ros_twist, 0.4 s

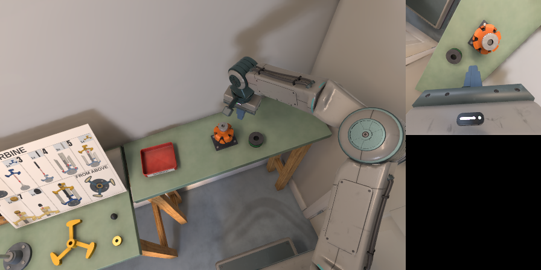R 635 -67 132, 1 1 -100, 73 68 2, 0. Base. Camera 198 123 907, 47 -5 -88, -30 -95 -11

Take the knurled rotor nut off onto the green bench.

twist: {linear: {x: -0.003, y: 0.017, z: 0.014}, angular: {x: 0.00, y: 0.00, z: -0.18}}
gripper: {position: 0.040}
cmd_vel: {linear: {x: 0.000, y: 0.000}, angular: {z: 0.000}}
